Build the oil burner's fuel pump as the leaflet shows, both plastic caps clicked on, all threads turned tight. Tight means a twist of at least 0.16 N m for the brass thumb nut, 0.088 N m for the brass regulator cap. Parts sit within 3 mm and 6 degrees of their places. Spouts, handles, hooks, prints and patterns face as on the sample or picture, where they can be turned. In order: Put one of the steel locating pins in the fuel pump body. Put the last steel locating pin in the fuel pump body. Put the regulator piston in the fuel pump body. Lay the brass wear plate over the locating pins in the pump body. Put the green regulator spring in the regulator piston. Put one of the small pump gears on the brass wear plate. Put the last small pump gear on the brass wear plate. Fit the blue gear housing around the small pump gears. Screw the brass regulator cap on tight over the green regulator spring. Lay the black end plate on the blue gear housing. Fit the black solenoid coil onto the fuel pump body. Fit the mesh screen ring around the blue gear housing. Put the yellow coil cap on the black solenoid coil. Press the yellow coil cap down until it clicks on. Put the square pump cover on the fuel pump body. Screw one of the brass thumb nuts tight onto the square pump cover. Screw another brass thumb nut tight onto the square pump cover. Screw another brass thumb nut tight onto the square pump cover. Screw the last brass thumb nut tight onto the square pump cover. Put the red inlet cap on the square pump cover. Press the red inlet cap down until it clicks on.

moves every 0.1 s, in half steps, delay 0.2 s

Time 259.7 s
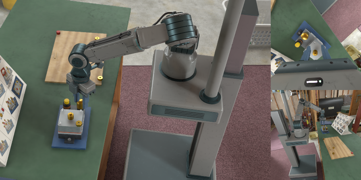C543 R467790535500600500577500436037e545692527

R504504616501460502500
R504508616501460502500
R503510614500460500500
R503510614500460500500
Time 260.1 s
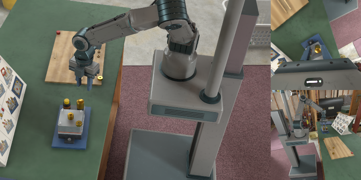C543 R467790558499600500592500460037e539683538

R503512614502460499500e458480560
R503514614501460502500e457484558
R502516612501460502500e455488563
R503514614500460500500
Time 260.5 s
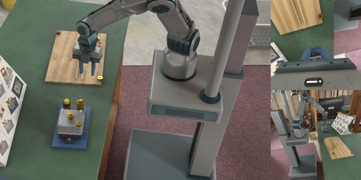C543 R468791581500600499599500487037e529678551

R503516614502460499500
R502518612500460500500
R502518612501460502500
R503518614501460502500
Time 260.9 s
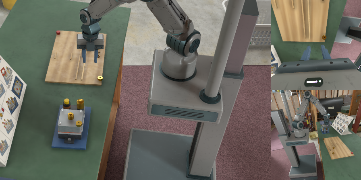C543 R469794604500600499599500515037e519676565

R503520614500460500500
R503522614502460499500e456516571
R503522614502460499500e460518572
R504522611501460502500e464520577
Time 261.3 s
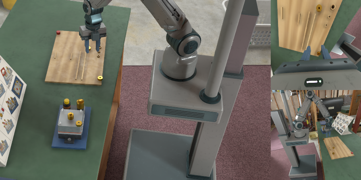C543 R470798627500600499591501542037e510677581

R502524612501460502500e469522584
R502526612500460500500e473526584
R503528609502460499500e475530584
R503528607500460500500e481530581
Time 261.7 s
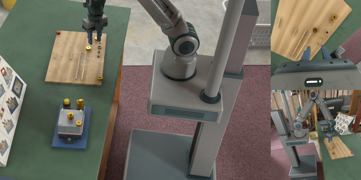C543 R470802650500600499575501566037e502681597

R504528592501466502500e485528571
R502526576501472502500
R501522551503480501500
R501516532502488499500
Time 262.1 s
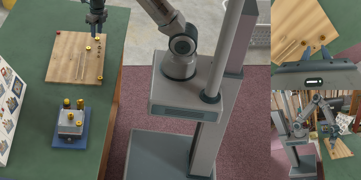C543 R471807671501600499555501583037e497688614

R501512515500494500500
R500508506
hold
hold
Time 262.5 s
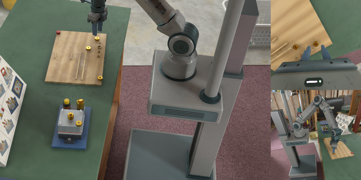C543 R471811679501600499546500589037e495692620

hold
R500502500
R500504500
R499512498502500499500
R501522496
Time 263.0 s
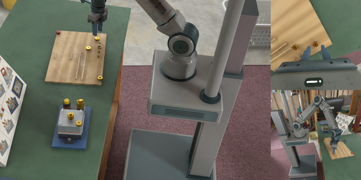C543 R471811679501600499546501589037e495692621

R501536496
R499544498
R500538500
R500526500
